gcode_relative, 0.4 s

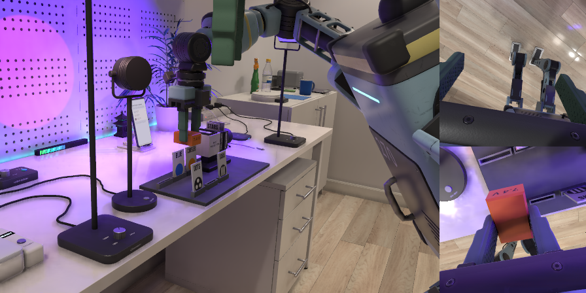R 505 -300 151, 0 0 -100, -44 -90 0, 37. L 377 221 369, 0 0 -100, 0 -100 0, 110. Base. Camera 341 666 380, 9 -96 -25, -99 -10 5

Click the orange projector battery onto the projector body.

T1 G91 G1 X-7.0 Y-60.9 Z22.7 A0.2 B-0.2 C0.6 S27.6
